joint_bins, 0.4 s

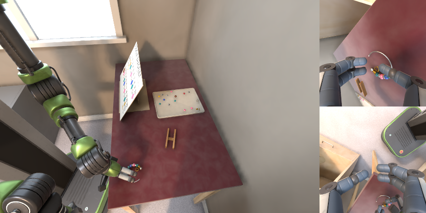R joints -17 -18 113 -32 -71 -124, 393 -181 90, 0 0 -100, -82 57 0, 16, tips 0 -17 130, 12 16 130, -12 16 130. L joints -36 5 79 -10 -91 30, 496 14 30, 64 8 -77, -76 23 -61, 23, tips 0 21 130, 12 -20 130, -12 -20 131. Torso joints 727. Base. Camera 641 -142 732, -12 63 -77, 98 21 2

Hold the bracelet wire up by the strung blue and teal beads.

128 128 128 128 128 128 32 128 128 128 128 128 128 128 128 128 127 122 134 143 154 211 47 128 128 128 128 128 128 128 128 128 128 128 128 128
